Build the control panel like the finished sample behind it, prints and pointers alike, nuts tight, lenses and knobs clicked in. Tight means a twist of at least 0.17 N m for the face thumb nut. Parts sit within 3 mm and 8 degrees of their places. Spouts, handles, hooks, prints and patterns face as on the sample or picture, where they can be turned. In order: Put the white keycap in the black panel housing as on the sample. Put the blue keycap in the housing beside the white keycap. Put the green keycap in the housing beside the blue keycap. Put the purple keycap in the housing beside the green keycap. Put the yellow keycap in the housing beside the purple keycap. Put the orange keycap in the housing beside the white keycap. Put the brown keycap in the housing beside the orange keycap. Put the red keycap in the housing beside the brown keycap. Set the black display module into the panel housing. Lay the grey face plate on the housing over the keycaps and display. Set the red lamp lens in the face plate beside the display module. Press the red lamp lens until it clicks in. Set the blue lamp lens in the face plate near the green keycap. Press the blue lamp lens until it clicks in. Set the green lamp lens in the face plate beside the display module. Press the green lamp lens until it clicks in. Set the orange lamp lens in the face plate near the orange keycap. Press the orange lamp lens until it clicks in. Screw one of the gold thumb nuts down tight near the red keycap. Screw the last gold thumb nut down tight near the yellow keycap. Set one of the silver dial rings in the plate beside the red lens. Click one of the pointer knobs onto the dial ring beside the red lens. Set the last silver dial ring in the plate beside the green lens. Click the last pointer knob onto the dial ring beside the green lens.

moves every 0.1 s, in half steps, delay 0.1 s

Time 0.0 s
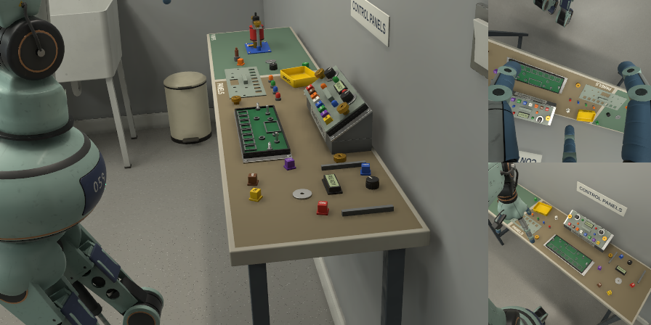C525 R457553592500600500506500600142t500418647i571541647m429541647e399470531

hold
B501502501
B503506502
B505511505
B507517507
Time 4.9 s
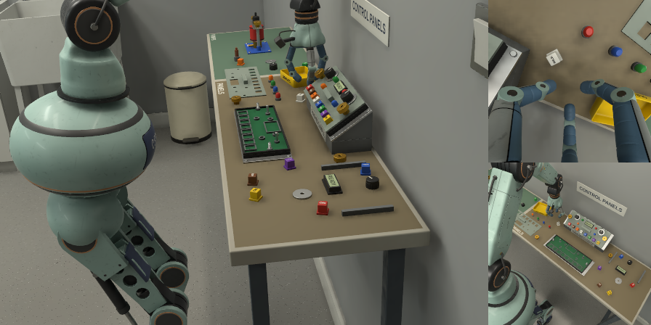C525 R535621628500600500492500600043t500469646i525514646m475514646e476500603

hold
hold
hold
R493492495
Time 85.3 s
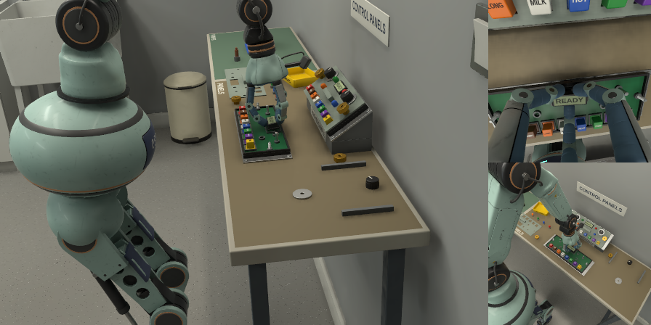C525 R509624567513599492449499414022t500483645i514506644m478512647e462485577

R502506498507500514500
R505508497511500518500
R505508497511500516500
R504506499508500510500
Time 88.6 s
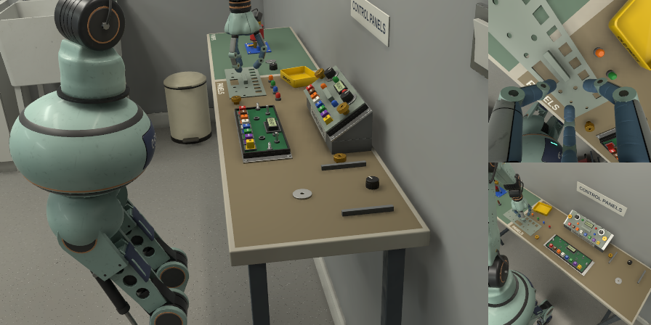C525 R492619660500600499553499415045t500470647i527515646m474515646e457490617

R496520530502490500500
R498510510
hold
hold
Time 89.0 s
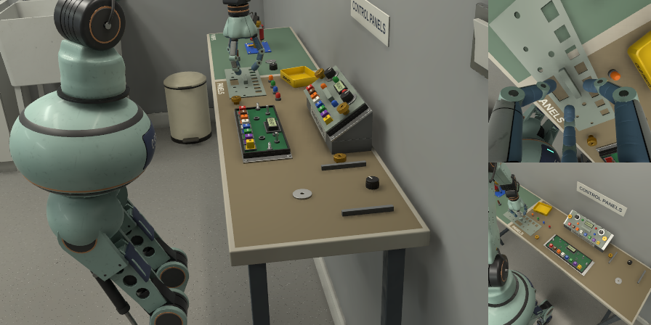C525 R492622664500600500557499418045t500470647i527515646m474515646e457492620

hold
R500510500t500505500i496498500m504498500
R500518500
R500526500t500505500i496498500
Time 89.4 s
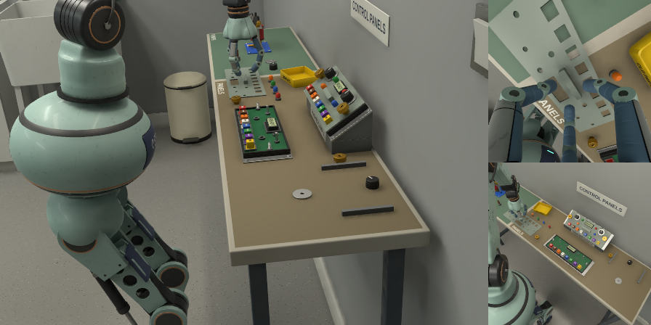C525 R492623664500600500556500417039t500473647i524514646m476514646e458493621

R500528500t500505500i496498500m504498500
R500522500t500505500i496498500m504498500
R500516502t500505500i496498500m504498500
Rt500505500i496497500m504498500
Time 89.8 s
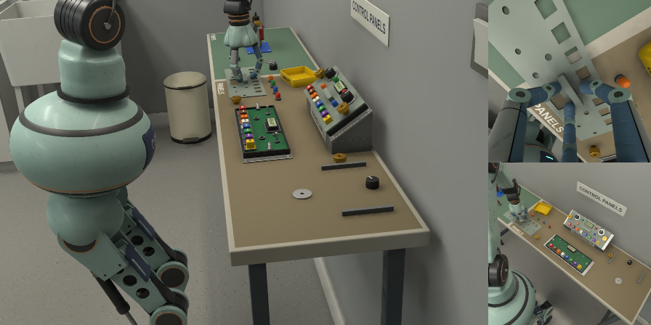C525 R492628664500600500556500417029t500479647i520512646m480511646e460496623

R500502500t500505500i496497500m504498500
Rt500505500i496497500m504498500
Rt500505500i496498500m504498500
Rt500505500i496498500m504498500
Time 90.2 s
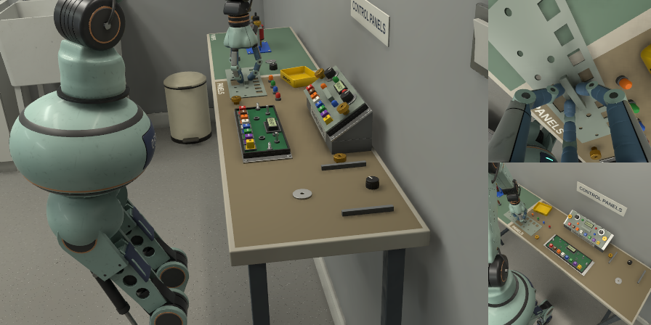C525 R492628664500600500556500417019t500484647i516509647m485509646e460496623

Rt500505500i499500500m504497500
Rt500506500m504497500
Rt500506499i500500499m504497500
Rt500507499m505498500
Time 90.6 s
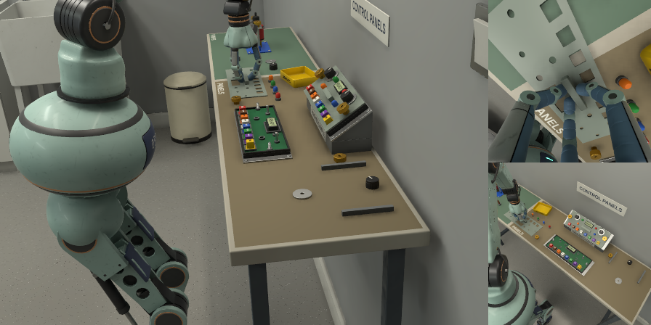C525 R492628664500600500556500417013t500489647i516511647m489506647e460496623

Rt500507499m505498500
Rm505497500
Ri500498499m505497499
Rt500505497i494494497m506497496
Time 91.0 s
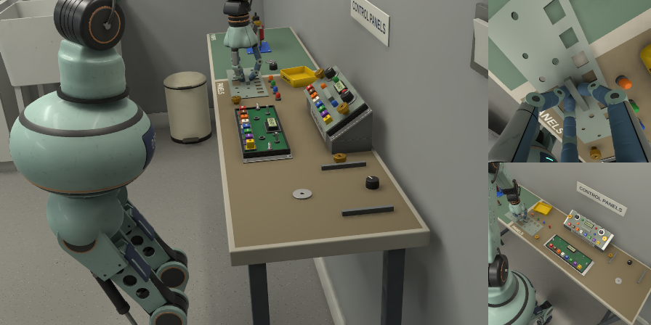C525 R492628664500600500556500417009t500493648i518512647m493504647e460496623

Rt500513492i484489491m515491489
R500498500t500520487i475484484m523487481
R500492500t500521486i473483482m525486480
R500482500m524486480
R500476500
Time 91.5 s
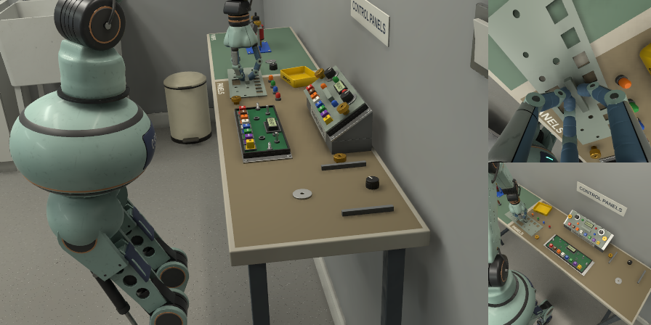C525 R492627664500600500556500417005t500495646i516511646m494503646e460495622

R500478500
R500484500
hold
hold
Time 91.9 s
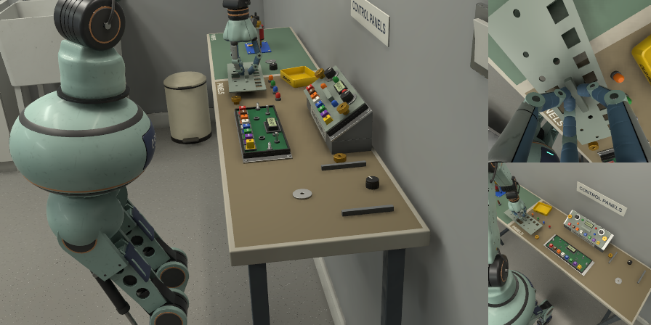C525 R492623664500600500557500417005t500495646i516511646m494503645e458493621

R500500500
hold
R500498500
R501490496500496502500
R502480490500490502500
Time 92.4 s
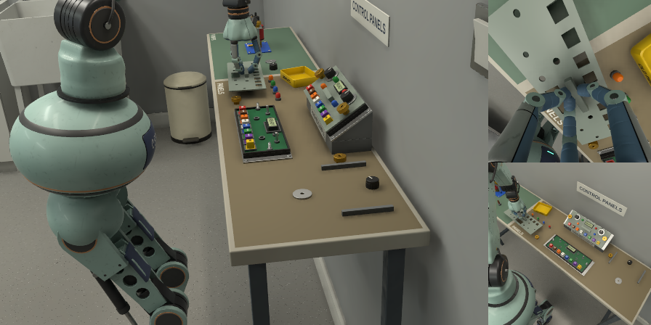C525 R492622664500600500557500418005t500495646i516511646m494503645e458492620

R503460476500478500500
R503442462500466500500
R505444446500452500500
R506458436498444502500
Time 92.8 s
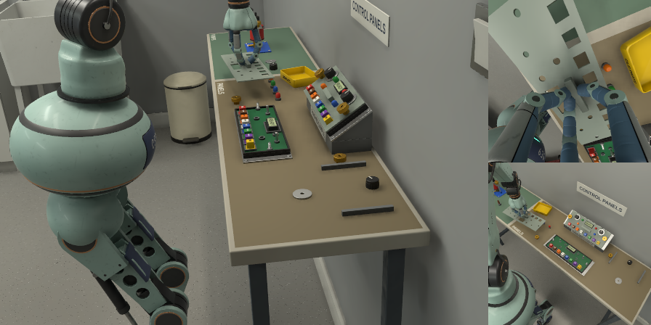C525 R492612656500600500576500435005t500495646i515512646m494503645e453486612

R507478434498440502500
R507494434500438500500
R507498432500438500500
R507498432500438502500
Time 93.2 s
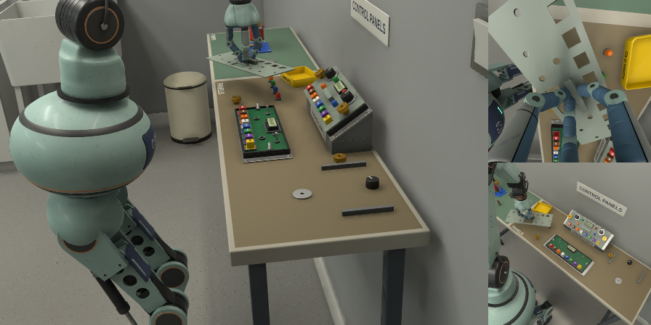C525 R494609641499600500597501475005t500495646i515512646m494503645e451482603

R507500432498436502500
R507500434498438500500
R509500434500438500500
R507500432500436502500
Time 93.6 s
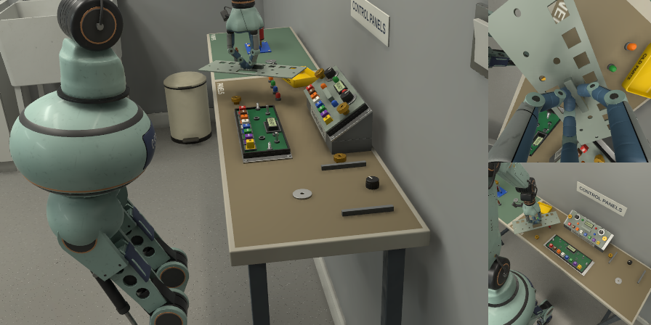C525 R496609626499600500598501522005t500495646i515512646m494503645e450480597

R507500432500438502500
R507500434500438500500
R507500434500438500500
R507498432498438500500
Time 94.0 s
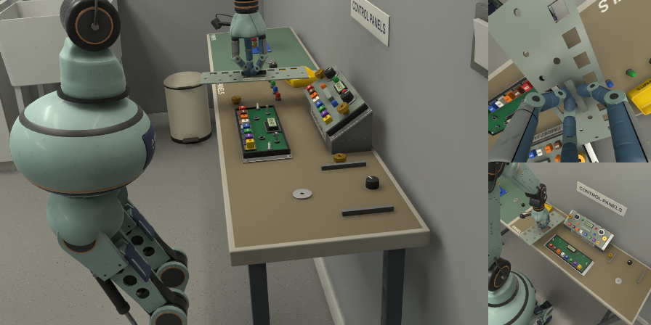C525 R497610612498600500577502564005t500495646i515512646m494503645e449478591

R507498432498436500500
R507500432500436502500
R507500432500438502500
R507500434500438500500
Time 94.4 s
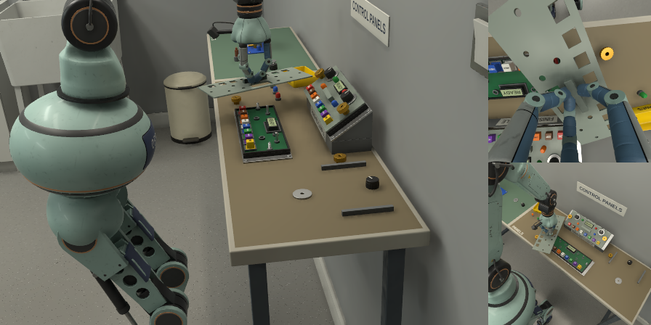C525 R499609597498600500540501592005t500495646i515512646m494503645e449478586

R507500434500438500500
R507498432500436500500
R507498432500436502500
R507500432500436502500
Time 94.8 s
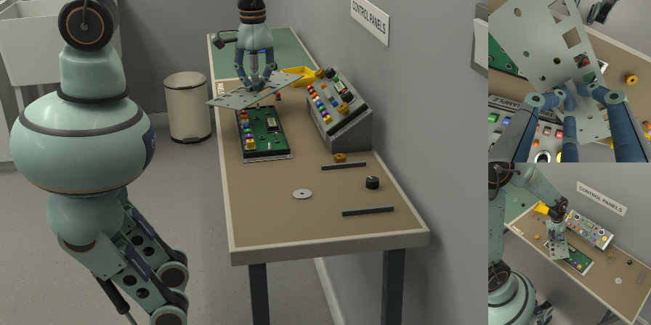C525 R500609582497600500494500600005t500495646i515512646m494503645e449478582

R507508432500438500500
R507518434500440500500
R505530444500446500500
R505538454498456500500
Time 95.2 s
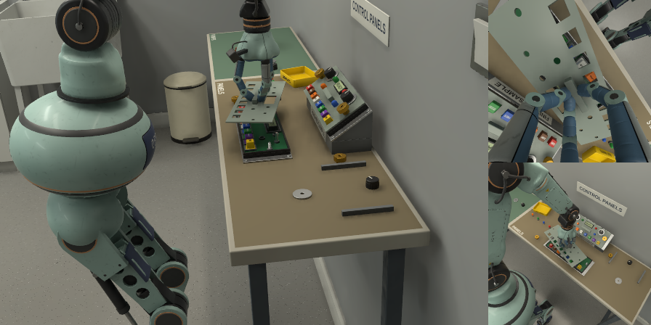C525 R502613569497600500452499588005t500495646i515512646m494503645e454480577

R504532470498472500500
R503520486500486502500
R501508496
hold
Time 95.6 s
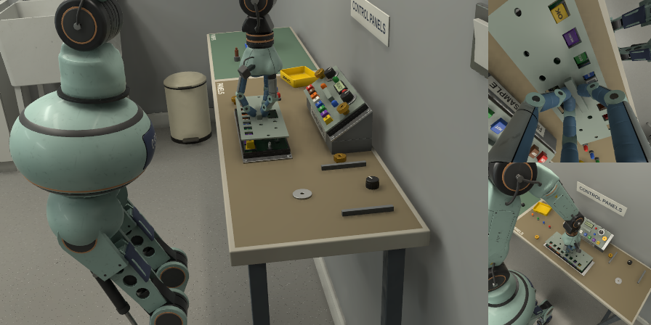C525 R503618564496600499441499581005t500495646i515512646m494503645e458483575

hold
R498500500498498498500
R498504500
R500506500500498500500
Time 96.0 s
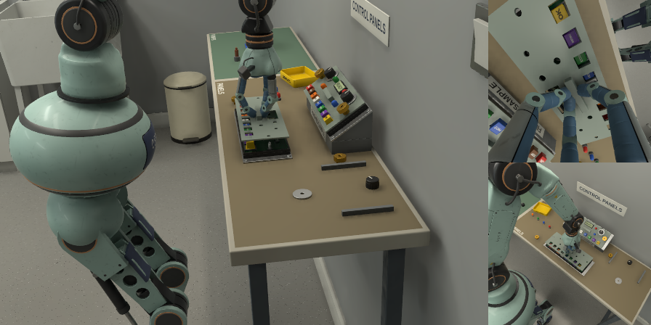C525 R502619564497600498440500580005t500495646i515512646m494503645e458483575

R502508500
R500510500
R500510500
R500510500
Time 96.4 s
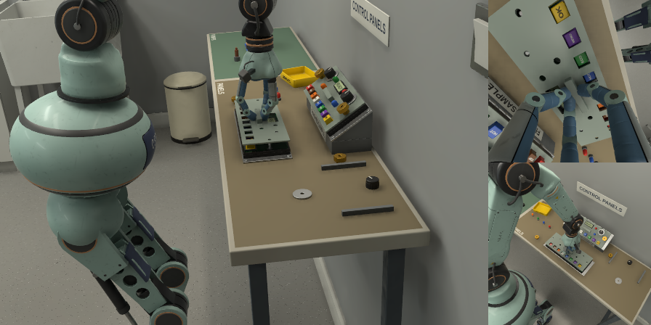C525 R502621564497600499440499580005t500495646i515512646m494503645e460484575

R500512500
R500512500
R500510500
R500508500
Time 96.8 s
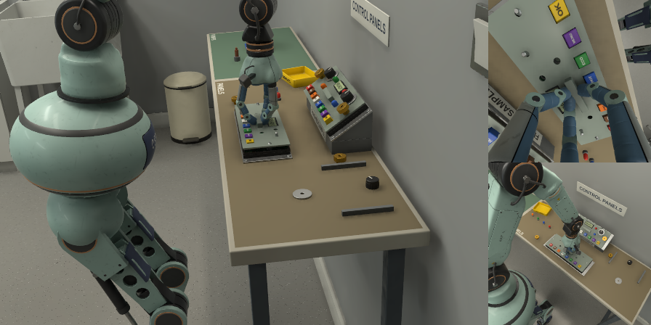C525 R503623564497600499440499580005t500495646i515512646m494503645e462485574

R500508500
R500506500
hold
hold
R500502500503500496500t500510494i487491493m513493492
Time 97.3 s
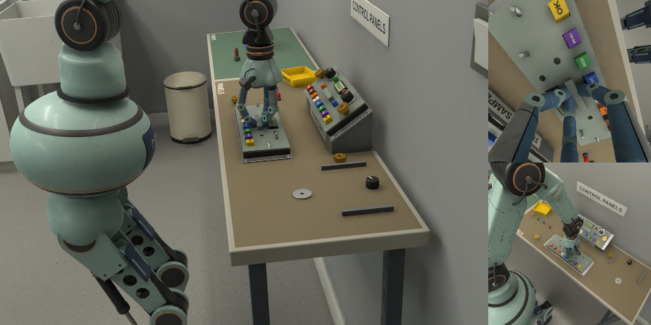C525 R502624565497600499440499580005t500495646i515512646m494503645e463486574

R500502500503500494500t500501500i499500500m501500500
Rt500498500i502501500m498501500
R500500500t500496500i504502500m497502500
R498494500t500487500i510505500m490506500
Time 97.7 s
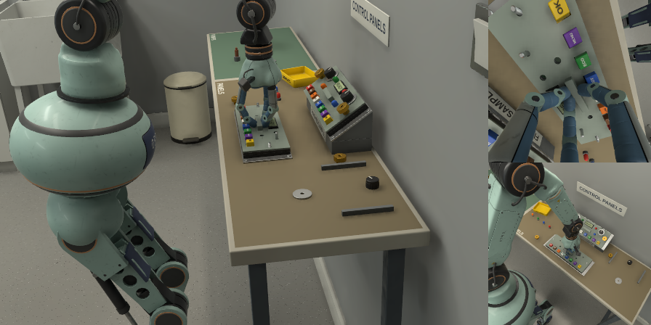C525 R503624564499600500440500580008t500492646i516512646m492504646e462485574

R499484504t500481500i517508500m485509500
R501466515500502498500t500480500i518508500
R506452532500504498500i516506500
R514462566500510500500t500497500i502499500
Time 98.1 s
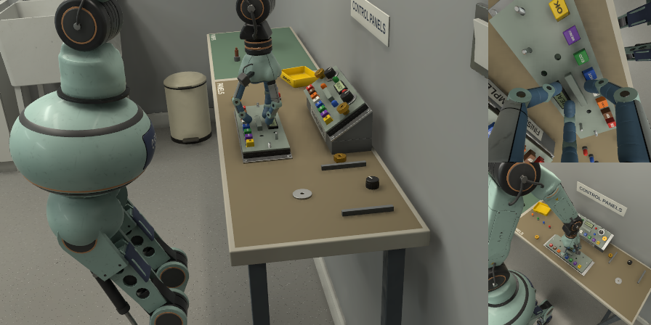C525 R503619567500600500440500580043t500473646i532520646m479512646e457482576

R521480598500516502500i493495500
R529492620500518500500t500503500i488494500
R531498632502520500500i490495500
R529502634502522500500
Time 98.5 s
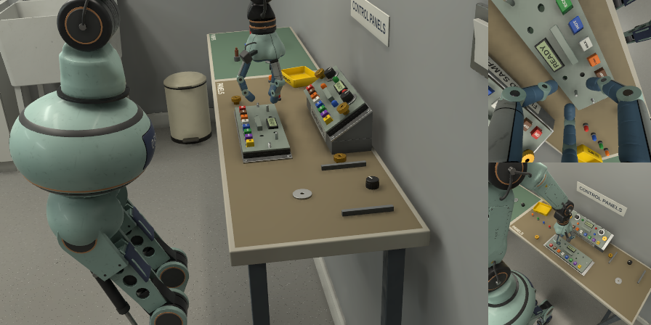C525 R508614589500600499450501587041t500473646i527516646m477513646e457482586

R527508632502520500500
R526520617502518498500
R521532592502516498500
R513530558
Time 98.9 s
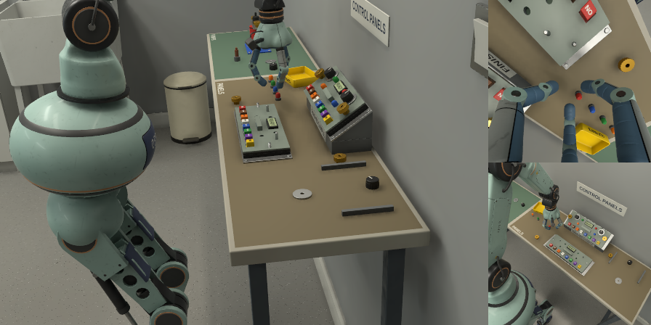C525 R513617615500600499463501593037t500473646i523514646m477513646e464487597

R508520530502504500500
R504508511
R502502502
hold
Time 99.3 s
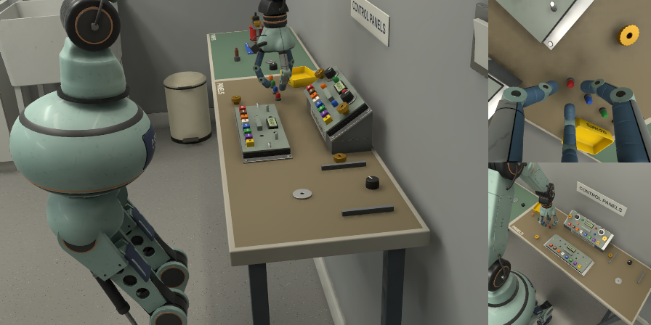C525 R515621621500600500466500594037t500473646i523514646m477513646e466490599

hold
R498510500t500504500i497498500m503498500
R498520500
R498526500t500504500i497498500m503498500
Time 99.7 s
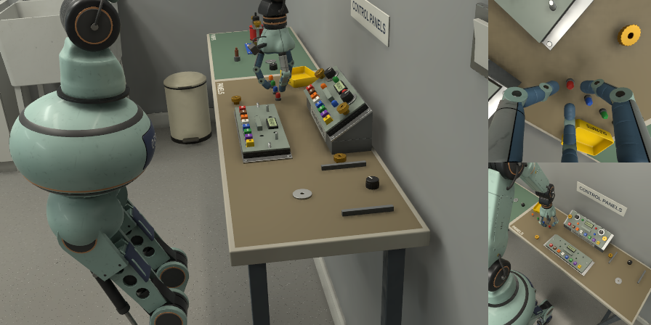C525 R514623621499600500466500594033t500476646i521512646m479512646e467491600

R500528500t500504500i497498500m503498500
R500522500t500504500i497498500m503498500
R500516500t500504500i497498500m503498500
Rt500504500i496498500m504498500
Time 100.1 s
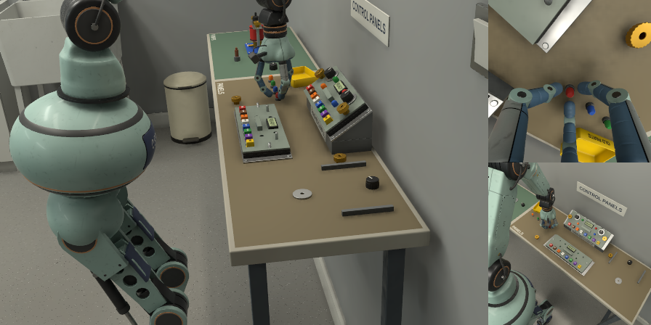C525 R514628621499600500466500594024t500481646i518510646m482510646e470493601

Rt500504500
Rt500504500i496498500m504498500
Rt500504500i496498500m504498500
Rt500504500i496498500
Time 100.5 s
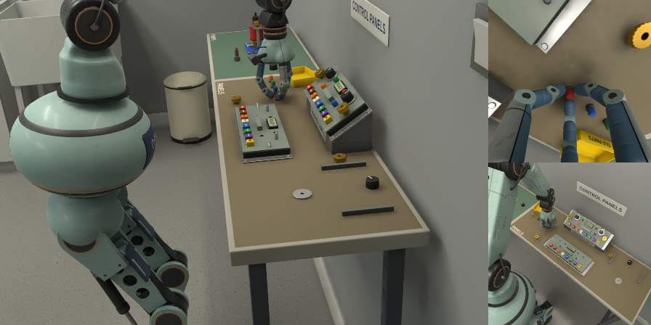C525 R514628621500600500466500594015t500486646i514508646m486508646e470493601

Rt500504500i496498500m504498500
Rt500504500i496498500m504498500
Rt500499500i501500500m502499500
Rt500502499i496497498m503498498
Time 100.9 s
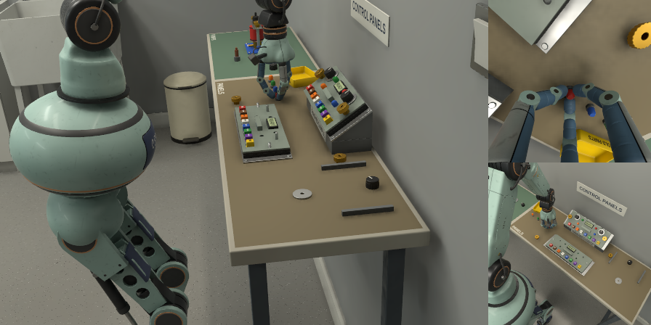C525 R514628621500600500466500594010t500488647i512507647m488507647e470493601

Rt500506497i492495495m507496495
R500496500t500505498i494497497m505497497
R500490500
R500482500m504498498
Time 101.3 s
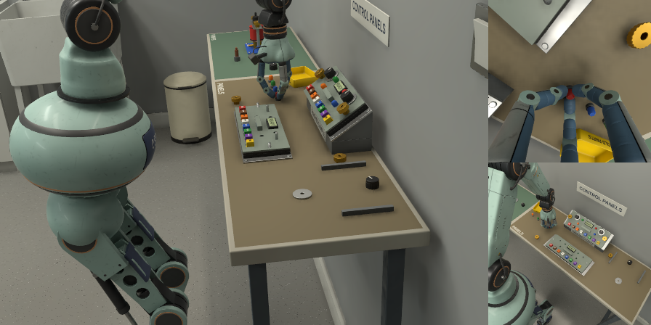C525 R514627621500600500466500594009t500488646i511506646m489506646e470493601

R500478500m504497498
R500480500t500504498
R500486500
R500492500i494497497m505497497
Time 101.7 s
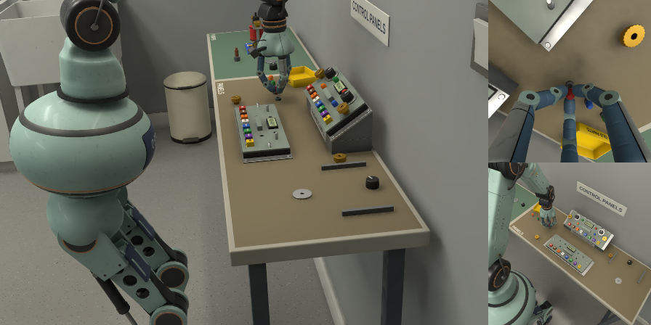C525 R514623621500600500466500594009t500488646i511506646m489506646e467491600

hold
hold
R499490494t500505498
R499480484m506497497
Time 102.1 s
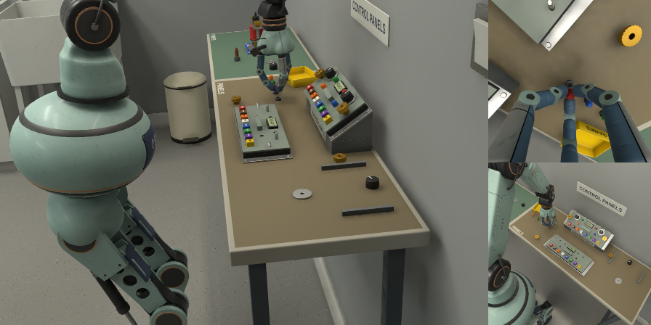C525 R514622620500600500466500594009t500489646i511507646m489506646e466490599

R496474456
R494474429t500505497i493496496
R492484405
R492494386m506496497
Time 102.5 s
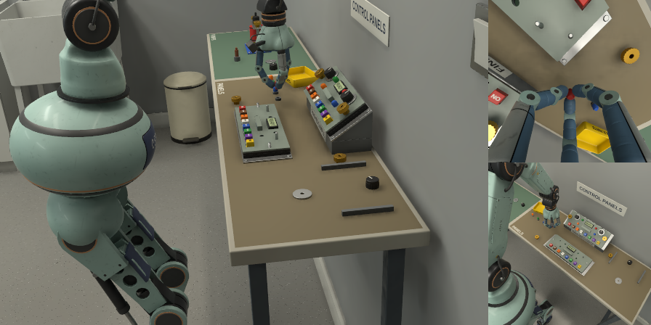C525 R513617606500600500466500594008t500489646i511506646m489507646e462486592

R491498378
R489500378
R489500378
R490500376
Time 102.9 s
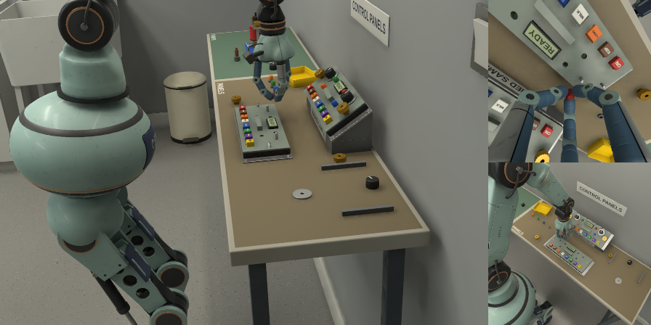C525 R511617580500600501466499594008t500489646i511506646m489506646e460484581

R491502382
R492504395
R495514424
R497524453
